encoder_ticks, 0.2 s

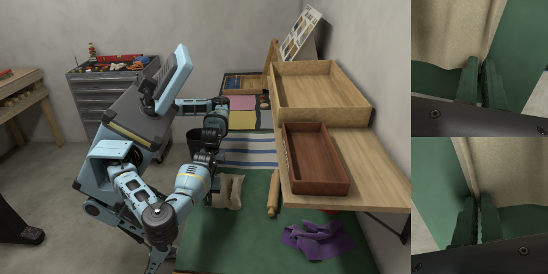R joints 123 52 -89 132 89 -91 -10, 398 -200 13, 0 0 -100, 100 -1 0, 7. L joints 122 13 -88 112 88 -93 6, 401 -5 13, 0 1 -100, -100 4 0, 7. Torso joints 269. Base. Camera 566 -1022 833, -16 84 -52, 99 13 -8
3452,2644,1041,3548,3063,1016,1934,7,3438,2201,1052,3324,3045,985,2120,7,269,0,0,2048

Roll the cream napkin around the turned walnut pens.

3453,2643,1041,3545,3063,1016,1932,8,3437,2201,1050,3321,3041,985,2118,8,269,0,0,2048
